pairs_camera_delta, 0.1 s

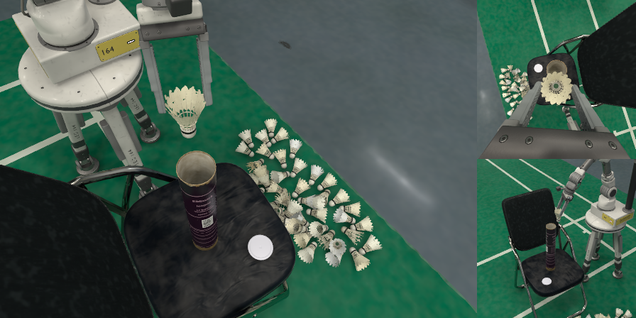R -83 -90 493, 6 81 58, -97 19 -18, 60. Camera 1280, 5 -53 -85

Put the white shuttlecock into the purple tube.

position x=+8 y=+33 z=-9 grip=-10
